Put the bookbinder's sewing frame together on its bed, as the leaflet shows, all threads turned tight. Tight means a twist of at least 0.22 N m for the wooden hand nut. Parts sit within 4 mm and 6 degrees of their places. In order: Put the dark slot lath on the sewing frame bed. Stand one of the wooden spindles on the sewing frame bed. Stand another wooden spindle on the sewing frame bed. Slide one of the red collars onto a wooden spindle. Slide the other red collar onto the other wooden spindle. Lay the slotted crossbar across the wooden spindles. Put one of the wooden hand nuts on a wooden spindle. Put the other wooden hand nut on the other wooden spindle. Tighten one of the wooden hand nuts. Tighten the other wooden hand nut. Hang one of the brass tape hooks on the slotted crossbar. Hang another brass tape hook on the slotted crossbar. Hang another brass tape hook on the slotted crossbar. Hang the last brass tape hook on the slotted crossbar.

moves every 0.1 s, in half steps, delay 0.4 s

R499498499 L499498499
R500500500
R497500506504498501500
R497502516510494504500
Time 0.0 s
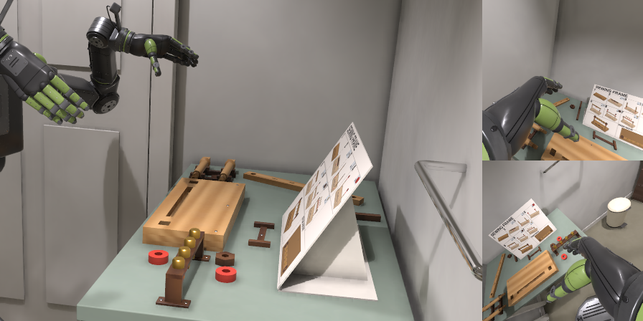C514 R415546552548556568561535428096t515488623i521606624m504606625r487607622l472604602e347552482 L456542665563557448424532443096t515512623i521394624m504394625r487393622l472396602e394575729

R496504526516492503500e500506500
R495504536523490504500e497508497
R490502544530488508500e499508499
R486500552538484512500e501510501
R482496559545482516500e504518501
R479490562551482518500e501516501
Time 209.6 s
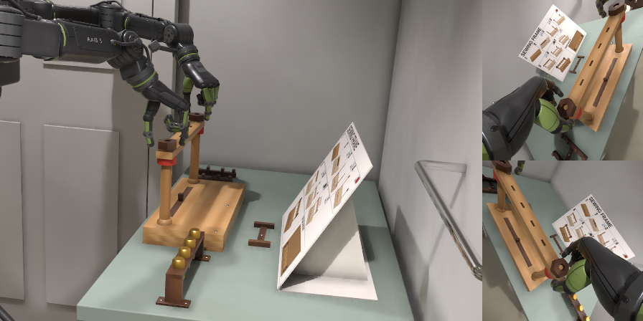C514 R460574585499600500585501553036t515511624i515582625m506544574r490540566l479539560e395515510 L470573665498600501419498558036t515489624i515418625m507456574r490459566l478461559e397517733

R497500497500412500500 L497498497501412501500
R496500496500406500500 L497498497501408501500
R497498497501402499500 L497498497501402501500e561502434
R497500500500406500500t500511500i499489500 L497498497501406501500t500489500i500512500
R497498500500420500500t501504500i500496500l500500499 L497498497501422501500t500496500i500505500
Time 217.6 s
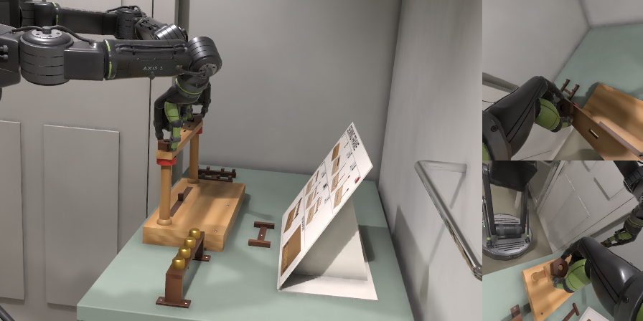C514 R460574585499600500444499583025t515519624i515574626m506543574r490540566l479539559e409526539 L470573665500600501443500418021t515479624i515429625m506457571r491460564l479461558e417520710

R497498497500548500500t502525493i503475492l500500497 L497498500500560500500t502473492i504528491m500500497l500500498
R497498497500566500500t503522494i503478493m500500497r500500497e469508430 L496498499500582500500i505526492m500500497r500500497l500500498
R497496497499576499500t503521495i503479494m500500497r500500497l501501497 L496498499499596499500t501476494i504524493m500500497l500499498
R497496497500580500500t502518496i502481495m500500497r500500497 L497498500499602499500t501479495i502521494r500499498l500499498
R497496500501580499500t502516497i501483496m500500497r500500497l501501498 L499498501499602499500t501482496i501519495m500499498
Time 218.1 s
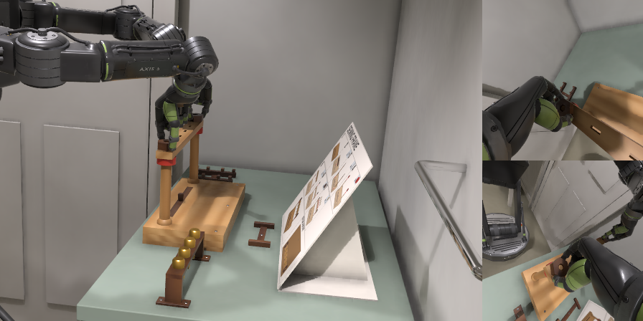C514 R460574585499600500461499592021t514521624i515571625m506543572r490540564l479539558e406528532 L471573665499600501425500434020t515478624i514429625m507457567r490460560l479461554e414519716

R499496499501574499500t503514497i501485497m500500497r500501497l500500498e470486449 L497498500499596499500t501485497i502516497r500499499l500499499e453492538
R499496499501568499500t502511498i501489498m500500497l500500498 L499498501499588499500t500488498i501513498m500499499r500499499
R499496499500564500500t502509498i501491498m500500497r500501498l500500498 L500498500499582499500i501512498l500499499e485490514
R499496499500562500500t501506499i501493499m500501498l500501498 L500498500499578499500t499490498i501510497r499498499
R499496499500562500500t501505499i501495499r500502499l500501500 L500498500499576499500t499493499i501507499
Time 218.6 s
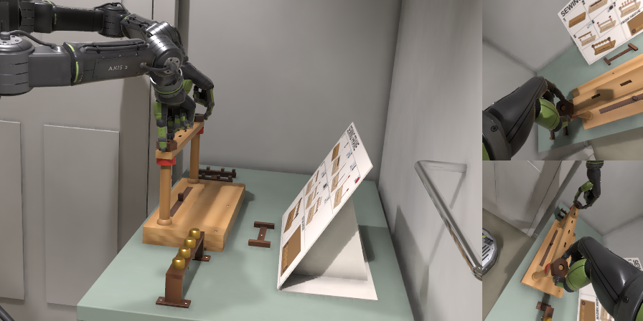C514 R460574585499600500531500595021t514521624i515570625m506543567r490540559l479540554e397527514 L470573665499600501402498519021t515478624i515429625m507456563r490459557l478459552e399518731

R499498499500562500500m500501501r500501501l500500501 L499498501499576499500t499495499i501505499m500500501r500499501l500500501
R497498500500560500500i501494499m500500502 L500498500499576499500t499492499i501509499m500500502e524528479
R497498500500564500500t502509499i501490498 L499498499499582501500t499489498i502512497m500500501
R500498500500572500500t502514498i501485497m500500499r500501499 L497500497499592501500r500500499l501500500
R500498500501580501500t502515497l500501499 L496500496499600501500m500500499
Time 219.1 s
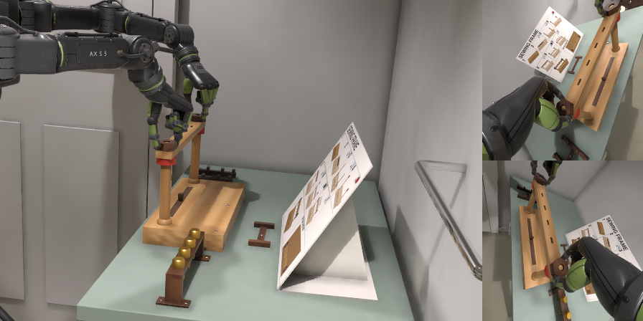C514 R460574585499600500579501562022t515520624i515572626m506544564r490542558l478541552e394522510 L470573665499600501441498580022t516479624i515428626m507455563r490457556l478458551e398518732

R497498500501580501500t502514497m500501498r500501498 L497500495499602501500t499487497i501513497l500500499
R499498499500576500500t502510498i502490498l500501498 L495500493499596501500t500482496i502517496
R499498499500564500500t502508499i502492499m500500499e528498549 L495498493499582501500t500481496i502518496e555492420
R497498500499544501500t501504499i500496499l501500500 L494498495500556500500t500489498i501510498
R496498502499522501500t501501500i499499500m500500501r500500501l500500501 L494498495500528500500t500499500i500500499
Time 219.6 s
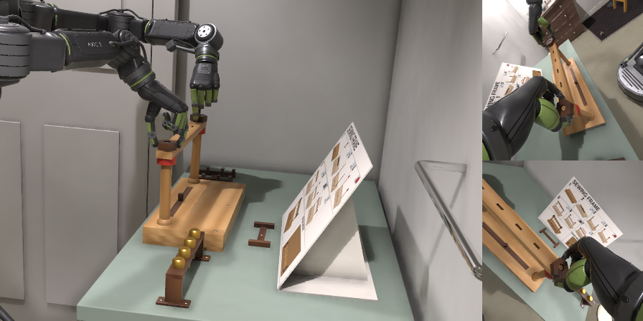C514 R460574585499600501600501498022t515521624i514571626m506545564r490543557l478541552e399523517 L471573666499600501523499597022t515479624i515429625m507455563r490458556l478458551e411524718

Rt501498500i499501500m500500501 Lt499501500i500497500
Rt501496500i500503500 Lt499503500i500495500
Rt501491500i500509499m500499502r500499502l500500501 Lt499508500i500490501m500501502r500501502l500500501
Rt501491500i501511499m500499505r500500503 Lt499508499i500491500m500501506r500501504l501501504
Rt501495500i501507500m500499507r500498505l501497504 Lt499505500l501503504
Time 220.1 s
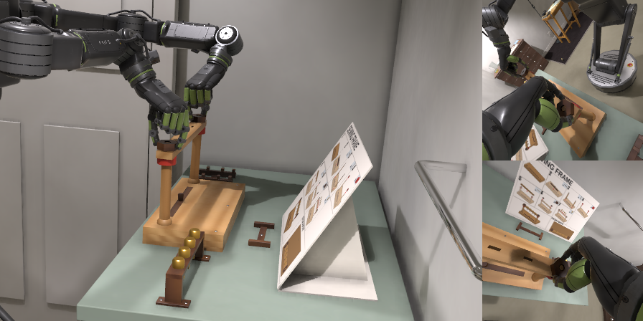C514 R460574585499600500594501465024t514519624i514573626m506545564r490543557l478542552e403523524 L471573665500600500562500579024t516482625i515429625m507455563r490458556l478458551e419523707

Rt500499500m500500506r500499504l501499503 Lt500501500m500500506r500501506l500501504
Ri500499500m500500504l501498504 Li500499500m500500505l500500503
Ri500499500m500500503r500500502 Lr500501505l500500503
R497498497500496500500r500500502l501499503 L497498497500494500500m500500502r500500502
R497498497500492500500l500500502 L499498499500480500500r500500502
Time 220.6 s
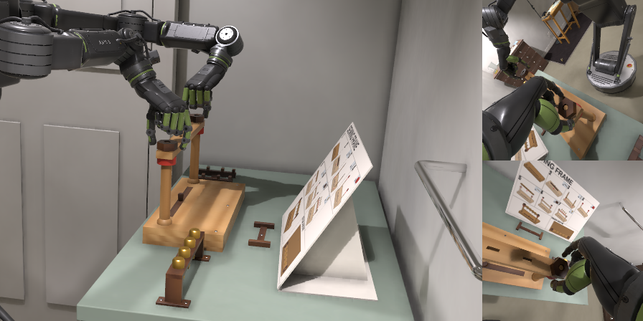C514 R460574585499600500594501465038t515511624i515583625m506544571r490541562l478540555e404523524 L470573665499600500562500579037t515489624i515418625m507456570r490459561l478461555e419523707

R497498497500488500500r500500502 L497496500500468500500l501500501
R496498499500486500500r500499501l500500501 L497496500500464500500m500500501
R496498499501486499500 L497496500500466500500
R497498497501486499500 L497496497500466500500l500500501
R499498499500476500500 L499498499501450499500
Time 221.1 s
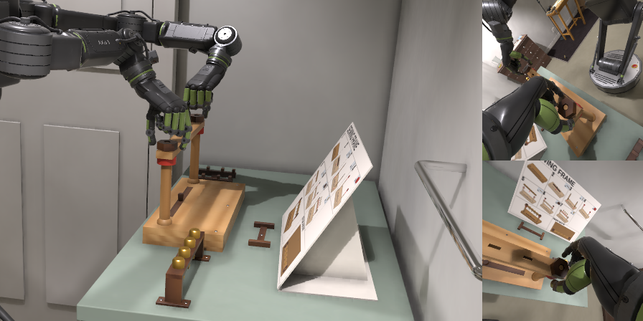C514 R460574585499600500595501470037t515511624i515582625m506544574r490541565l479539559e403523523 L471573665499600500551500586036t515489624i515418625m507457574r490460566l478461558e417523710

R499498499500458500500 L500498500501424499500e454488558
R497496497500446500500 L497496500500406500500
R496496496501446499500 L494494500500406500500
R497496497501450499500 L496496499499410499500
R497498497501454499500e485492478 L500496497499418499500
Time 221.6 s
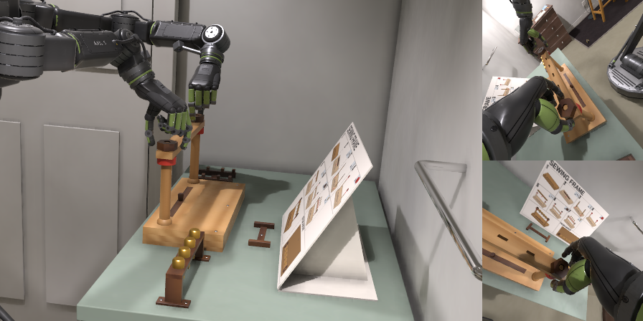C514 R460575586499600500600501493037t515511624i515582625m506544574r490540566l479539560e400523518 L471574665499600501506499600036t515489624i515418625m507457574r490460566l479461560e408523722

R497498497500456500500 L500496497500424500500
R498498496500456500500 L497498497500424500500
R499498499501456499500 L494500497500424500500
R497498497501456499500 L499496499500424500500e507524493
R497498497500458500500t500511500i500489500 L499496499500426500500t500489500i500511500
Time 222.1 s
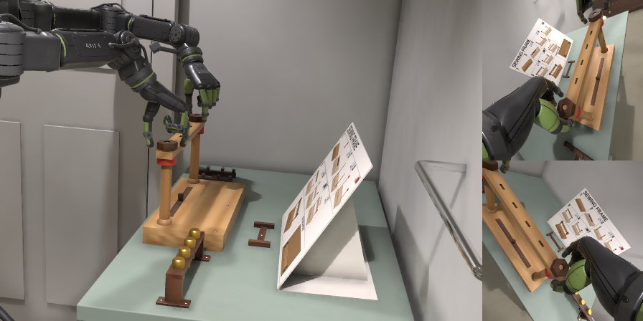C514 R460574585499600500592501539037t515511624i515582625m506544574r490540566l479539560e395521511 L471574665499600501431499572036t515489624i515418625m507457574r490460566l479461560e397519732

R497498497500460500500t500512500i500488500 L499498499500428500500t500488500i500512500
R496500499500468500500t500511500i500488500 L500496497501444499500t500489500i500512500
Rt500510500i500494500 L499498499501472501500t500490500i500505500
R499498499500496500500t501511498i502486497m500500499r500500499l500500499 L497498500501492501500t501488497i501513497m500500499r500500499l500500499
Rt503527491i505470489m500500497r500500497l500500498 L497498500t503472491i504529490m500500497r500500497l500500497
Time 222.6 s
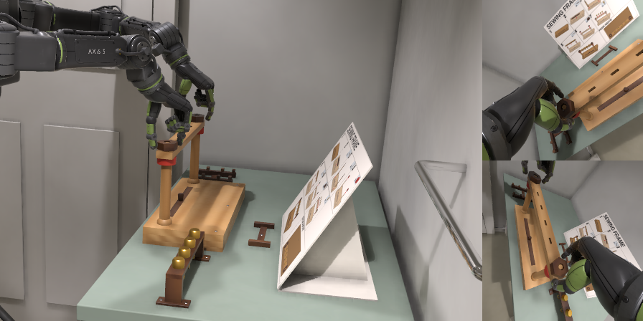C514 R460574585499600500569500572025t515519624i515574626m506544574r490540566l479539560e394522510 L470573665499600500401499511024t515481624i515427625m507457574r490460566l479461560e399522730

R497498500t504540482i507457479l501500497 Lt506459482i507542480
Rt504541482i506459480m500500497r500500497 Lm500500497r500500497l501500497
Rt504543481i506458479m500500497r500500497l501501497 Lt506457481i508543479m500500497r500500497
R496496499t504542482m500500497 Lm500500497l501499498
Ri507457479m500500497r500500497l500500498 Lt506458482m500500497r500500497l500500498
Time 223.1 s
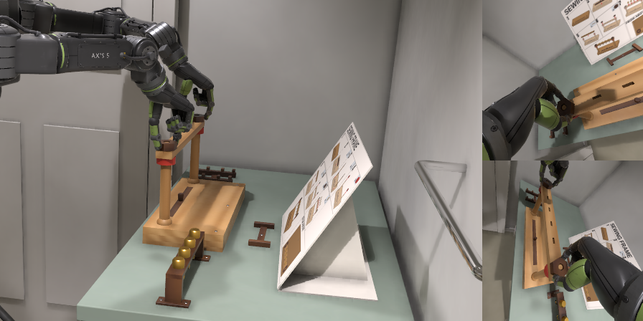C514 R460574585499600500564500577020t516522624i517570625m506544572r490540563l479539558e394523510 L471573665499600501400499498019t514477624i515429625m507456572r491460564l479461557e401522729

R497496497m500500497l500500498
Rm500500497r499501497l500500498 Lm500500497r499500497l500500498
hold
R497496500500502500500m500501497l500501499 L497498497500502500500m500500497r500499498l500499498
R497496500500508500500 L497498497500518500500
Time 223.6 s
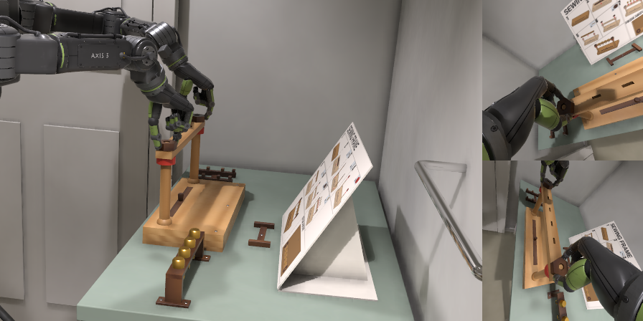C514 R460574585499600500564500577019t515523624i515571625m506544567r491540559l479539554e394523510 L470573665499600501400499499019t515476624i514429625m507456567r491460560l479460554e401522729

R497496500500514500500r500501499l500501499 L497498500500536500500
R499496499500520500500 L497498500499550499500m500499499r499499499l500499499
R499496499500524500500 L497498500499560499500
R497496500500526500500r500501499l500501499 L499498501500564500500
R499496499500526500500 L500498500500566500500t503459481r500498499
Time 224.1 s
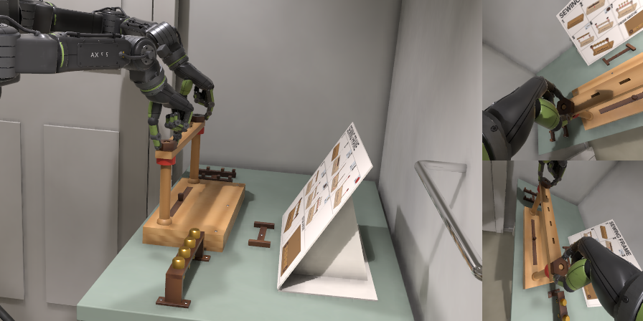C514 R460574585499600500569501573020t515523624i515571625m506545563r490541557l478541552e394522510 L470574665499600501401499513019t516477624i514429625m507456564r490459557l479459552e399522730

R499496499501526499500 L499498499499566499500
R499496499500526500500 L499498499499566499500
R496496499500524500500 L497498497500566497500
R497498500499526499500 L497498497500568497500
R499498499499526499500 L497498497500568500500
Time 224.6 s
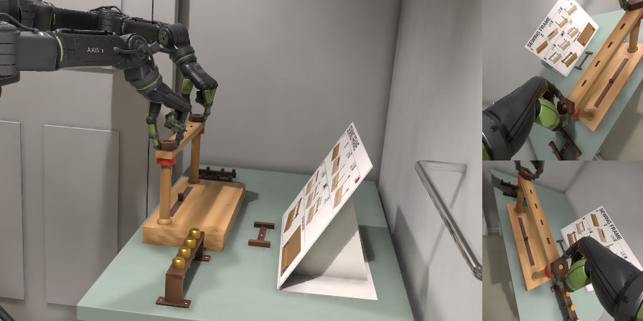C514 R460574585499600501584500554020t514523624i515571625m506545563r490542556l478542551e394522510 L470574665498600501425498566019t517476624i514429625m507455563r490457556l478458551e397522732

R497498497500528500500e509496511 L497498495500566500500t502459482
R497498497500538500500t509541482r500501500 L497498495500564500500
R497496497500550500500 L494498495500562500500
R499496499500556500500 L495498493500558500500e539500457
R497496500500552500500 L495498493500554500500t499459482i508544479e541496454
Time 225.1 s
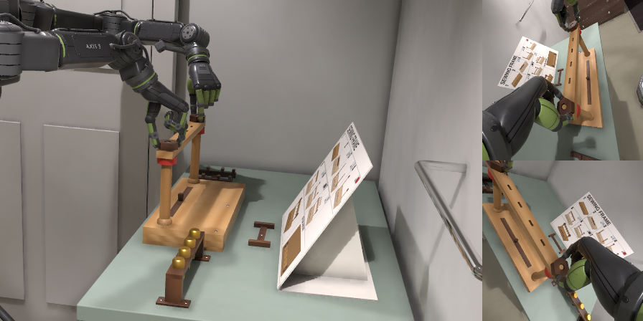C514 R460574585499600500595501532019t512523624i515571625m506545563r490542556l478542551e396521512 L471574666499600501478499598019t518477624i514429625m507455563r490457556l478458551e403525727

R497496500500544500500 L495498493500546500500
R499496499500538500500 L495498493500540500500
R497496497500532500500e517492529 L495498493500532500500
R497496497499526501500t514541482 L494498492501526501500t494459482
R497496497499516501500 L493498493501518501500
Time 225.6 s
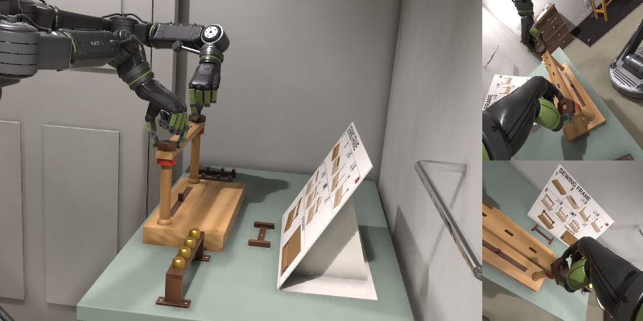C514 R460574585499600501599501487019t510524624i516571625m506545563r490543556l478542551e401522519 L471573666499600500527500596019t521477624i514429625m507455563r490457556l478458551e412526717

Rt516542482
hold
Rt518542481i506458480 Lt491459482i508544478
hold
hold
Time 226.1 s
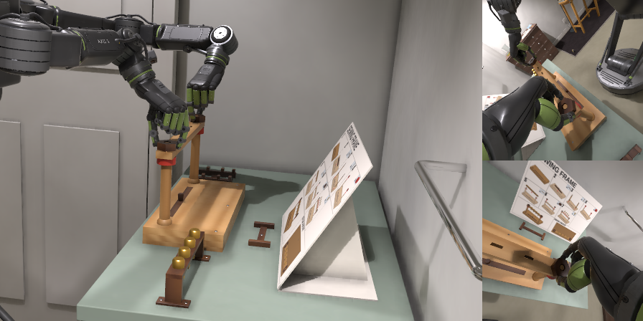C514 R460574586499600500595501469019t508524623i517570625m506545563r490543556l478542551e403521523 L471573666499600500544500590019t523477624i514429625m507455563r490457556l478458551e415526712

R498496496 Lt490458482
Rt518542481
hold
Rt518543480 Lt489459481
hold
hold
